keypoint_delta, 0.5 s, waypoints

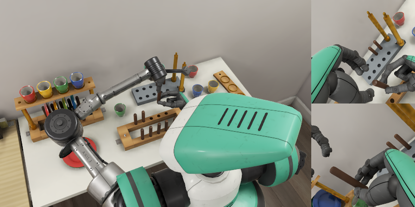R 38 971 758, -100 -1 -2, -2 -1 100, 9, tips 14 32 125, 24 56 125, 6 56 125, -10 43 56, -22 42 51. L 27 876 756, 0 100 -1, 0 -1 -100, 34, tips 15 -22 124, 24 -71 125, 7 -71 126, -9 -40 66, -22 -39 59. Base. Camera 1946, 1 80 60, 100 -2 0

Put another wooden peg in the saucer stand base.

R500500500499500509499500492t503514496i498492497m500496498r500499500l500500500 L506528493496501500496499509t500500500m500501500r500500499l500500500 B500500500
